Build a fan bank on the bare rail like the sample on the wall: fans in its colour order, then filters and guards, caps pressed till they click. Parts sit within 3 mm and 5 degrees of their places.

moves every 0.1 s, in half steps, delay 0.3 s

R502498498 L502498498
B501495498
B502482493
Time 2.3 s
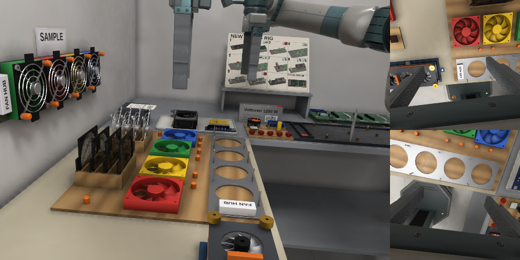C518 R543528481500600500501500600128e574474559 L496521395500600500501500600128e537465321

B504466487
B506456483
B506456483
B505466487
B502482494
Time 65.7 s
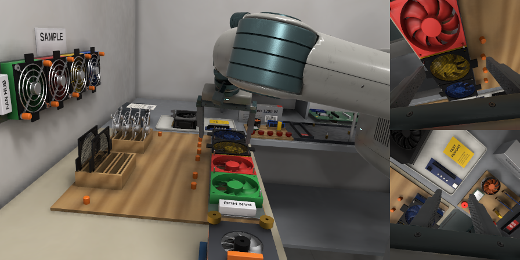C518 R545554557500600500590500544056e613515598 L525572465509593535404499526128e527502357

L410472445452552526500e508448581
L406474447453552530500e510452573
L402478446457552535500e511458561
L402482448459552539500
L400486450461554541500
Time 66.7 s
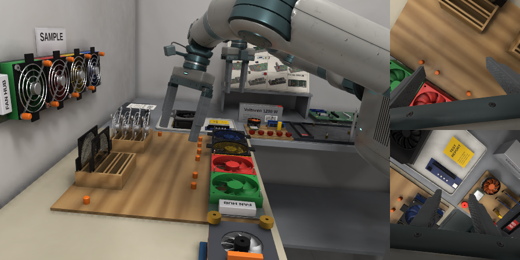C518 R545554557500600500590500544056e613515598 L489565446473594481444500583128e530487377

L398502464482554551500
L400502466486554551500
L404500468490552551500
L410500473494550552500
L423500478496544546500
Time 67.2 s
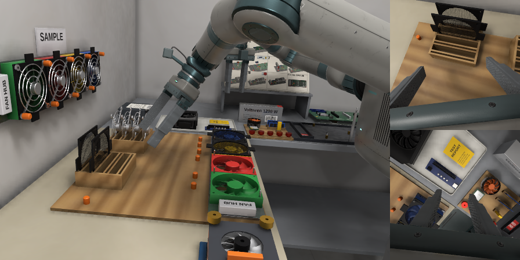C518 R545554557500600500590500544056e613515598 L467565439434574486479500598128e531486371

L441500483499536536500
L461498489500526524500
hold
L492498495499508508500
hold
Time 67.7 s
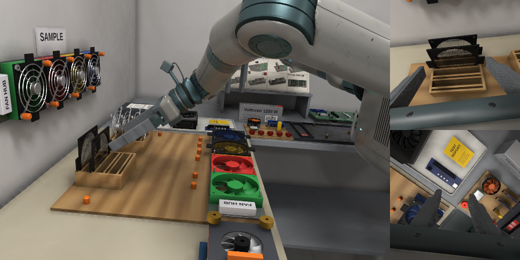C518 R545554557500600500590500544056e613515598 L454566435417555504505500600128e530491359

hold
hold
hold
L482504499
L466510499
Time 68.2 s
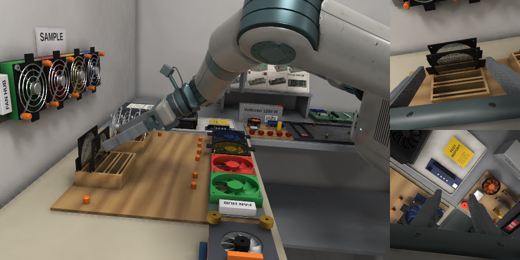C518 R545554557500600500590500544056e613515599 L453566435415553506507500600128e530492357

L456514501e490518519
L458514501
L470510500
hold
hold
hold
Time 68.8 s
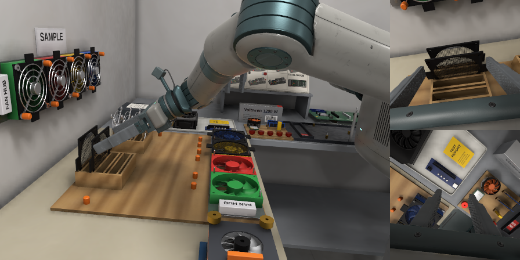C518 R545554557500600500590500544056e613514599 L446568435416553506507500600128e529495359

hold
L502498500502498500460
L502498500502498500460
L502496498500500500460
L502496498500500500490
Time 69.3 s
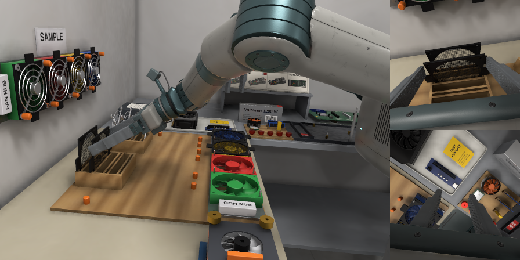C518 R545554557500600500590500544056e613515599 L445569435415553506507500600120e529495359

L502494498500500500490
L502482498500500500490
L502464498
L502438498
L504420498
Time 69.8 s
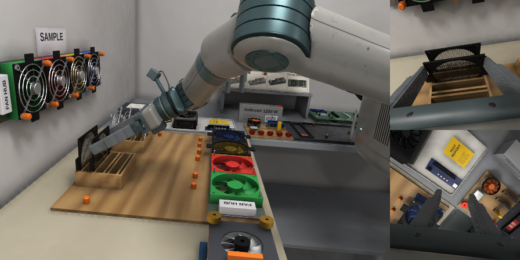C518 R545554557500600500590500544056e613515599 L445568435415553505506500600119e529495360

L508412497500496496500
L518420495501492492500
L539446493502480480500
L563474493502468470500
L583498490503458458500e510462553
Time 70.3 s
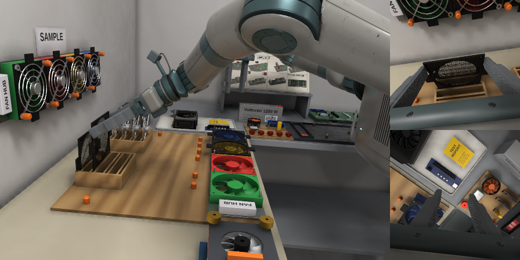C518 R545554557500600500590500544056e613514599 L446555435416554504505500600119e532486358

L597510490504452452500e508470555
L607516490508450448500e504480548
L611516491512448447500e501490540
L613516495516448447500
L613516495520446449500
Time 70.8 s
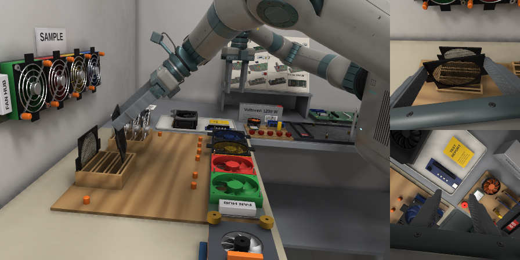C518 R545554557500600500590500544056e613515599 L462554434436576485477499597119e534479366

L612518499524448450500
L612520501526448452500
L612522503530448454500
L610524503533446456500
L610526505535446459500
